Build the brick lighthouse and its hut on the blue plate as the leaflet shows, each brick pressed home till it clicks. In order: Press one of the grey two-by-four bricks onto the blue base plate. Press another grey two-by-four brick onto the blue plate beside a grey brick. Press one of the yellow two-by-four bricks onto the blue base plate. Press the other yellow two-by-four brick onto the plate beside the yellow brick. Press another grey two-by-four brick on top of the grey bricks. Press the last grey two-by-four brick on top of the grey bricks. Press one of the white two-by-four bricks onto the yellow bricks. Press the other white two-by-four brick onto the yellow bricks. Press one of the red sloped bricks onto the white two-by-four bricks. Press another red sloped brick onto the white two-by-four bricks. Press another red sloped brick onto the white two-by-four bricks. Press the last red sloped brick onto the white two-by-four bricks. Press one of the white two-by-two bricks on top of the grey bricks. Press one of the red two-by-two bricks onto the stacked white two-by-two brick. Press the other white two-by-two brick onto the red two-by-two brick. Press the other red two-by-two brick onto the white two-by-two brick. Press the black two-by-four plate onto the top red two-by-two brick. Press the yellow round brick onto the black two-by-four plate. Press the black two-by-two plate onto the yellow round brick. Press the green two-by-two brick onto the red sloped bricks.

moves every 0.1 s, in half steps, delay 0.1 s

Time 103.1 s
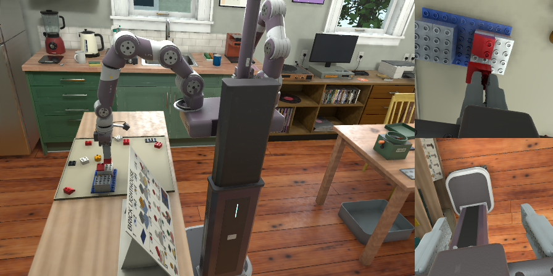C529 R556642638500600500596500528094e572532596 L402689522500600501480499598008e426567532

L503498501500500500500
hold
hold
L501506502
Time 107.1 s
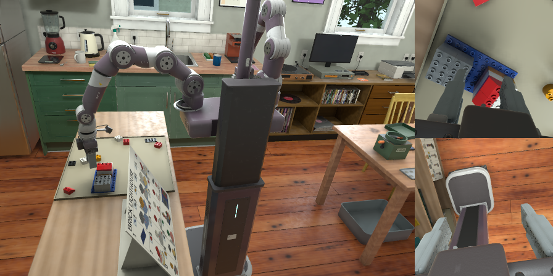C529 R556641638500600500596500528094e572532596 L388690508501600500446500584046e423574525

L457510455499464503500
L459514457500464500500
L460520459500466500500
L462528462498466501500
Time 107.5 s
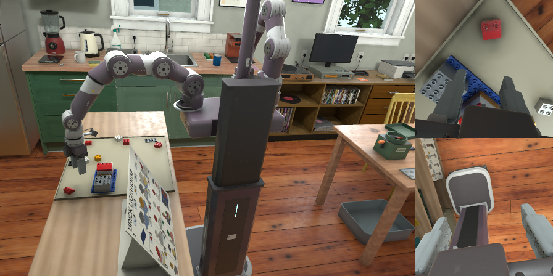C529 R556642638500600500596500528094e572532596 L378692498501600500426500567046e420583520

L467534468499466503500
L476538475499470503500
L484538484498480501500
L493534492498488501500
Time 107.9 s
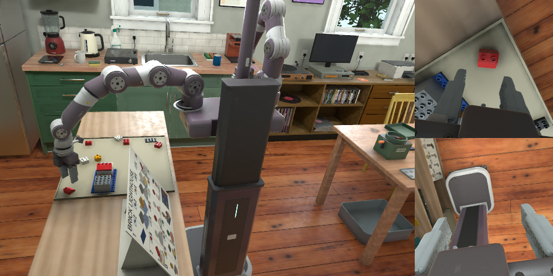C529 R556641638500600500596500528094e572532596 L371699491500600501412500547046e418597517

L499520498
hold
hold
hold
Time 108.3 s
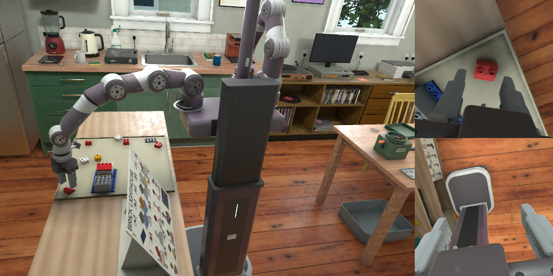C529 R556642638500600500596500528094e572532596 L370704490500600500409500542046e417603516

L501498502
hold
L499498503
hold
hold
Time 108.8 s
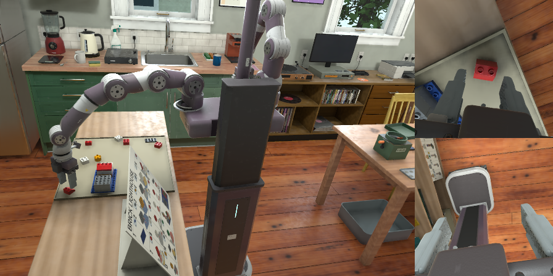C529 R556642638500600500596500528094e572532596 L370704490500600500409500542046e417603517

hold
L502508503
L500520504500502500500
L500526504
L501526502
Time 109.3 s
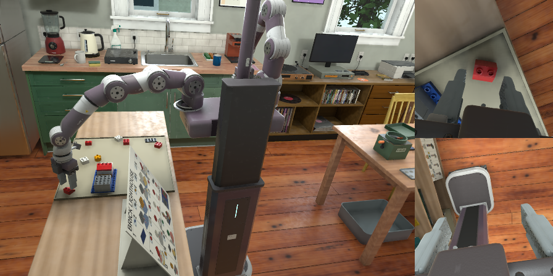C529 R556642638500600500596500528094e572532596 L370707490500600500410500543046e417605517

L501522502
L503516501
hold
hold
